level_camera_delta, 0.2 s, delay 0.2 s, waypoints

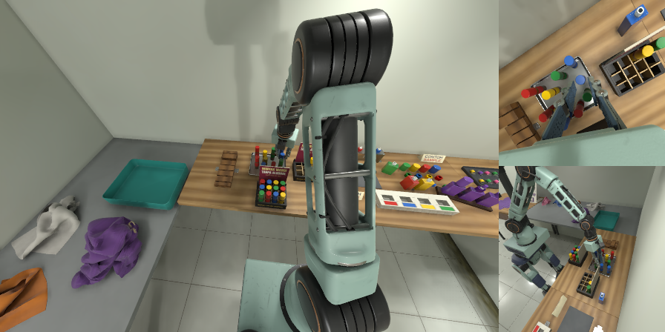R 161 577 574, 12 95 28, 92 -1 -38, 31. Base. Camera 680, 0 76 65, 100 0 0

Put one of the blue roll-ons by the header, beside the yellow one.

R502512504501501501500 B500500500
